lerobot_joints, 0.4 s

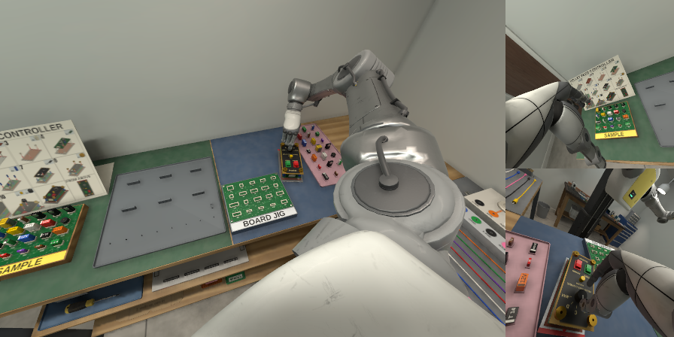R joints 69 74 -122 47 -24 93 19, 496 -583 89, -4 6 -100, -56 83 7, 15, tips 15 28 134, 17 73 136, 7 47 79, -11 44 71. L joints 51 74 -16 127 73 -99 54, 579 344 418, 0 0 -100, -100 0 0, 104, tips 9 10 133, 25 -112 135, 6 -113 135, -11 -113 131. Torso joints 827. Base. Head -39 48. Camera 116 -51 643, 51 -42 -75, -63 -77 0
{"right_j1.pos": 69.3, "right_j2.pos": 74.0, "right_j3.pos": -122.4, "right_j4.pos": 46.7, "right_j5.pos": -23.6, "right_j6.pos": 92.6, "right_j7.pos": 19.4, "right_grip.pos": 15, "right_thumb_x.pos": 14.9, "right_thumb_y.pos": 28.5, "right_thumb_z.pos": 134.2, "right_index_x.pos": 16.7, "right_index_y.pos": 72.7, "right_index_z.pos": 135.6, "right_middle_x.pos": 7.1, "right_middle_y.pos": 46.9, "right_middle_z.pos": 78.7, "right_ring_x.pos": -10.6, "right_ring_y.pos": 43.5, "right_ring_z.pos": 70.5, "left_j1.pos": 51.2, "left_j2.pos": 73.6, "left_j3.pos": -16.2, "left_j4.pos": 126.8, "left_j5.pos": 72.9, "left_j6.pos": -99.1, "left_j7.pos": 54.1, "left_grip.pos": 100, "left_thumb_x.pos": 8.8, "left_thumb_y.pos": 9.9, "left_thumb_z.pos": 133.1, "left_index_x.pos": 24.9, "left_index_y.pos": -112.5, "left_index_z.pos": 134.8, "left_middle_x.pos": 6.5, "left_middle_y.pos": -112.6, "left_middle_z.pos": 135.3, "left_ring_x.pos": -11.4, "left_ring_y.pos": -113.3, "left_ring_z.pos": 131.3, "t1.pos": 826.6, "forward.pos": 0.0, "left.pos": 0.0, "turn_left.pos": 0.0, "pan.pos": -39.3, "tilt.pos": 48.3}

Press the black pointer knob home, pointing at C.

{"right_j1.pos": 69.1, "right_j2.pos": 73.8, "right_j3.pos": -122.4, "right_j4.pos": 46.3, "right_j5.pos": -23.4, "right_j6.pos": 93.0, "right_j7.pos": 19.1, "right_grip.pos": 9, "right_thumb_x.pos": 15.9, "right_thumb_y.pos": 33.0, "right_thumb_z.pos": 134.2, "right_index_x.pos": 16.7, "right_index_y.pos": 68.2, "right_index_z.pos": 135.6, "right_middle_x.pos": 7.0, "right_middle_y.pos": 47.0, "right_middle_z.pos": 79.8, "right_ring_x.pos": -10.6, "right_ring_y.pos": 43.5, "right_ring_z.pos": 71.1, "left_j1.pos": 51.2, "left_j2.pos": 73.6, "left_j3.pos": -16.2, "left_j4.pos": 126.8, "left_j5.pos": 72.9, "left_j6.pos": -99.1, "left_j7.pos": 54.1, "left_grip.pos": 100, "left_thumb_x.pos": 8.8, "left_thumb_y.pos": 9.9, "left_thumb_z.pos": 133.1, "left_index_x.pos": 24.9, "left_index_y.pos": -112.5, "left_index_z.pos": 134.8, "left_middle_x.pos": 6.5, "left_middle_y.pos": -112.6, "left_middle_z.pos": 135.3, "left_ring_x.pos": -11.4, "left_ring_y.pos": -113.3, "left_ring_z.pos": 131.3, "t1.pos": 826.6, "forward.pos": 0.0, "left.pos": 0.0, "turn_left.pos": 0.0, "pan.pos": -39.2, "tilt.pos": 48.3}
